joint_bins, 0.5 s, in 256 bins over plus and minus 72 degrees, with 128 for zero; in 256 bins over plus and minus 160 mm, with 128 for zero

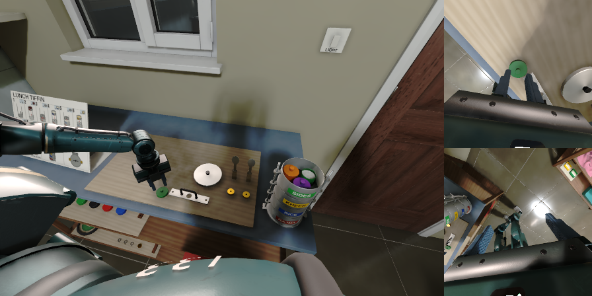R joints 163 93 -132 127 -72 115 -111, 281 -381 380, 0 1 -100, -48 -88 -1, 110. L joints 75 75 -108 103 77 -60 85, 374 402 63, 0 0 -100, 79 -61 0, 30. Torso joints 482. Base. Head 23 43. Camera 106 32 615, 67 29 -68, 39 -92 0

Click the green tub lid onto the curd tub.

128 128 128 128 128 128 128 255 128 125 124 125 128 132 129 71 127 128 128 128 128 128
